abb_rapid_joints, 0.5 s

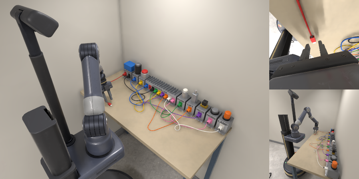R joints -56 46 85 -15 70 153, 327 298 48, 1 -43 -90, 100 1 0, 32. Torso joints 517. Base. Camera -222 -645 939, 52 61 -60, 75 -66 -3
MoveAbsJ [-55.9,46.2,85.3,-15.1,70.3,153.2], vmax, fine, tool0;
g_MoveTo 31.8;
Set_torso [516.8];
Set_base [0.0,0.0,0.0];

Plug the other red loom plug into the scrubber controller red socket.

MoveAbsJ [-55.7,49.3,86.3,-15.6,66.2,154.2], vmax, fine, tool0;
Set_base [0.1,0.0,0.0];
